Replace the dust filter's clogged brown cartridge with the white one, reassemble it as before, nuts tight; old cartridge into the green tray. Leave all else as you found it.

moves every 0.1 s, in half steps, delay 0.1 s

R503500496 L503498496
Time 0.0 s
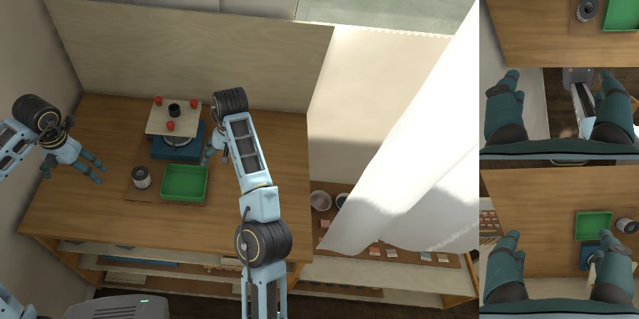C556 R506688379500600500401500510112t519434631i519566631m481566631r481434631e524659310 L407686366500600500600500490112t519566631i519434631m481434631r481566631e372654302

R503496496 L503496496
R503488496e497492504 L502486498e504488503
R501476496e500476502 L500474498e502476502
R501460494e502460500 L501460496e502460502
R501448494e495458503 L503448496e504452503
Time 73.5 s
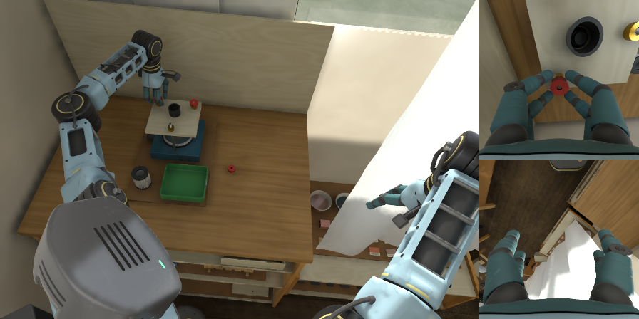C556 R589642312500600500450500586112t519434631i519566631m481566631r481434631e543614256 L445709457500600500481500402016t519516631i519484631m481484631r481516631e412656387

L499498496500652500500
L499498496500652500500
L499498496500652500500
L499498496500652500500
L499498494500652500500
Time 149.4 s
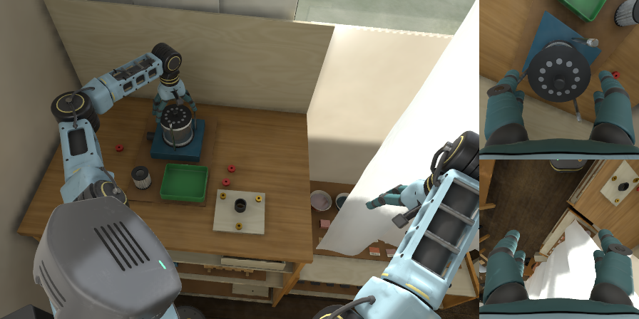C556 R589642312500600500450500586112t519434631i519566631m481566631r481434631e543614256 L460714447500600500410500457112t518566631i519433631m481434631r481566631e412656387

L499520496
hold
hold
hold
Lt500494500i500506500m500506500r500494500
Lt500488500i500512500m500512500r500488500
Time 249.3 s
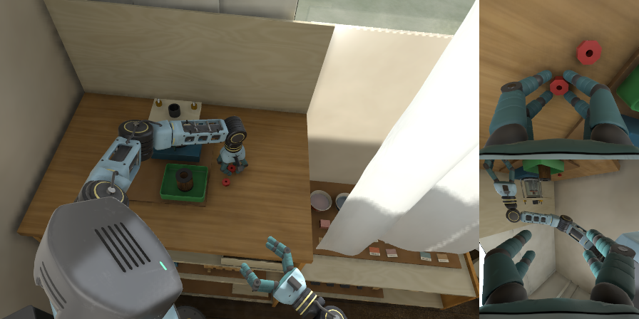C556 R527705318429500571429500429080t519452631i519548631m481548631r481452631e556690204 L511756417500600500404500471014t519513631i519482631m481483631r481515631e443680388

Lt500494500i500504500m500504500r500495500
Lt500495500i500505500m500504500r500495500
Li500506500m500502500r500495500
Lt500501500m500499500r500500499
Li500506500
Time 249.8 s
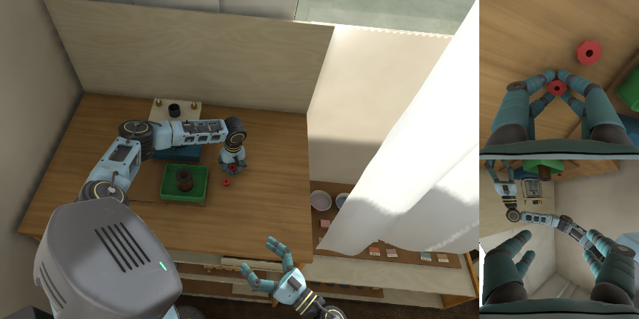C556 R527705318429500571429500429080t519452631i519548631m481548631r481452631e556690204 L511756417500600500404500471002t519505631i519487632m481486631r481509632e443680388

Li500507500
L498498498t500498500i500503499m500501500r500498500
L498496498t500494498i500506497m500506498r500493498
L498492498t500492496i500511494m500511496r500488495
L498486498t500491496i500514493m500514495r500486494
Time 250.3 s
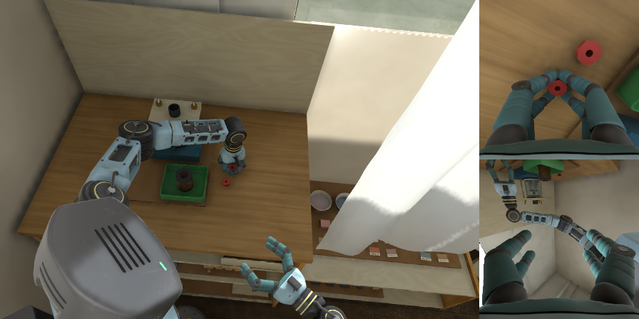C556 R527705318429500571429500429080t519452631i519548631m481548631r481452631e556690204 L511756417500600500404500471000t519505631i519491632m481486631r481510631e443680388

L498482498t500494497i500510495m500508497r500491496
Li500509496r500494498
hold
L500496498
hold
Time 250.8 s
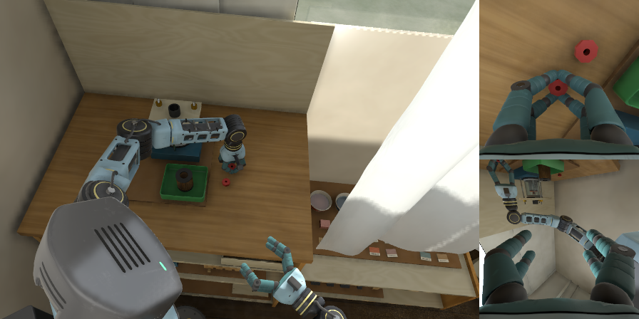C556 R526705318429500571429500429080t519452631i519548631m481548631r481452631e556690204 L511754417500600500404500471000t519504631i519492631m481492629r481504629e442680388

hold
hold
L498476498500462500500
L498452498500422500500
L498418498500390498500
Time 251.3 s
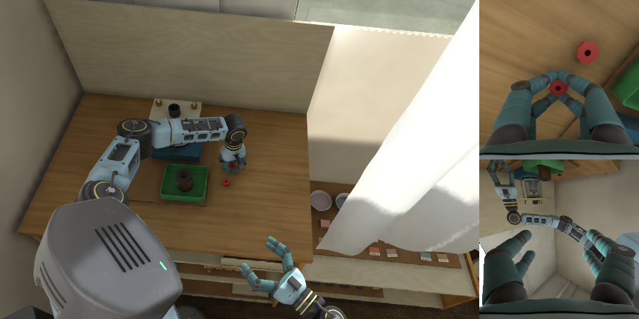C556 R527705318429500571429500429080t519452631i519548631m481548631r481452631e556690204 L511753417500600500406500467000t519504631i519492631m481492629r481505630e442679388

L498396498500380500500t499494497i500511495m500506498r500493497
L492374499500378500500t499493497i500512494m500507497r500492496
L486366500500378500500t499492496i500514493m500508496r500491495e480460511
L465366505500378500500i500513494e468454511
L444376510500378500500e452454507
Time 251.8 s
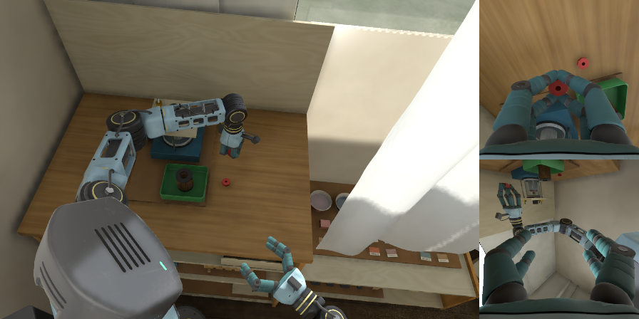C556 R527705318429500571429500429080t519452631i519548631m481548631r481452631e556690204 L510729418500600501470501404000t519503630i519493631m481493629r481504629e438674390

L421384514498378500500r500492496e439454503
L408394518498378500500e430452497
L396406520498378500500e422446492
L385422523500378502500
L375446525500378502500
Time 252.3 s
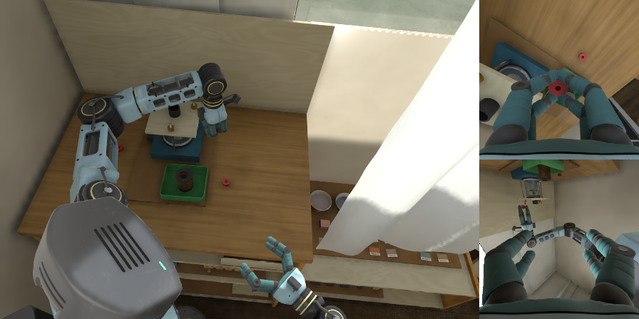C556 R526705318429500571429500429080t519452631i519548631m481548631r481452631e556690204 L492706421501600500556500417000t519503630i519493631m481493629r481503629e424663391

L368466526498378502500
L368482526498378500500
L377490524498380502500
L400494519500380502500
L427496513500386502500
